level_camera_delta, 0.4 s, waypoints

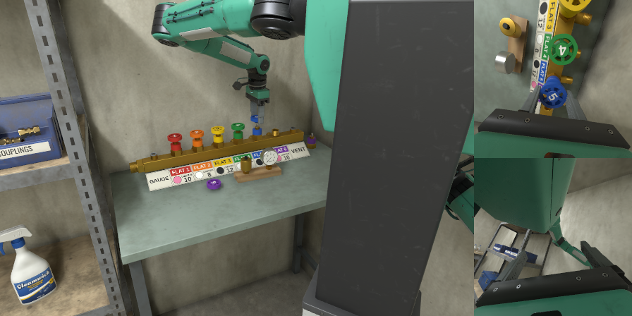R 326 277 664, -75 -60 28, 58 -41 70, 110. L 68 437 1213, 0 100 0, -40 0 92, 49. Base. Camera 609, -1 45 89, 100 2 0

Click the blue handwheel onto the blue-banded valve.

R500500501 L500522500500500500490 B500500500
